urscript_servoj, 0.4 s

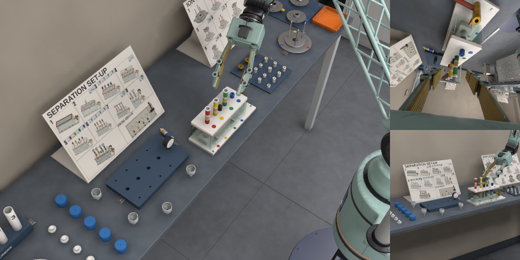R joints 22 48 104 44 77 -157, 674 -13 184, -22 82 -53, -97 -25 0, 77. Torso joints 160. Camera 30 1064 1492, 37 -50 -78, -80 -60 1
servoj([0.3856, 0.8431, 1.8138, 0.7747, 1.3406, -2.7448])
rq_move(144)
set_torso([0.160])

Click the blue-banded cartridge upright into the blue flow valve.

servoj([0.3448, 0.7542, 1.8067, 0.7556, 1.2907, -2.6029])
